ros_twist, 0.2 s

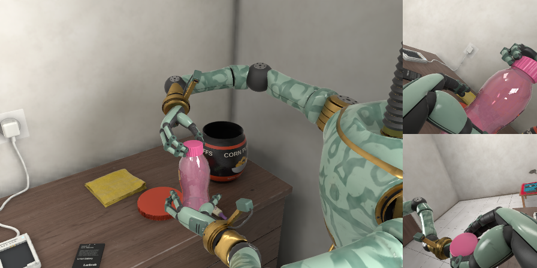R 392 -144 220, -64 65 -42, 71 70 0, 35, tips 13 15 104, 17 62 105, 4 64 105. L 386 -104 117, -4 -100 -9, -100 4 0, 81, tips 13 11 103, 17 -87 105, 3 -90 105. Camera 363 538 599, 1 -89 -46, -100 -1 0

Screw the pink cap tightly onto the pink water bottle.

right_twist: {linear: {x: 0.098, y: -0.010, z: -0.003}, angular: {x: 0.00, y: 0.01, z: -0.60}}
right_gripper: {position: 0.021}
right_thumb: {thumb_x: 0.000, thumb_y: 0.000, thumb_z: 0.000}
right_index: {index_x: 0.000, index_y: 0.000, index_z: 0.000}
right_middle: {middle_x: 0.000, middle_y: 0.000, middle_z: 0.000}
left_twist: {linear: {x: 0.006, y: 0.105, z: 0.010}, angular: {x: 0.00, y: 0.00, z: 0.00}}
left_gripper: {position: 0.081}
left_thumb: {thumb_x: 0.000, thumb_y: 0.000, thumb_z: 0.000}
left_index: {index_x: 0.000, index_y: 0.000, index_z: 0.000}
left_middle: {middle_x: 0.000, middle_y: 0.000, middle_z: 0.000}
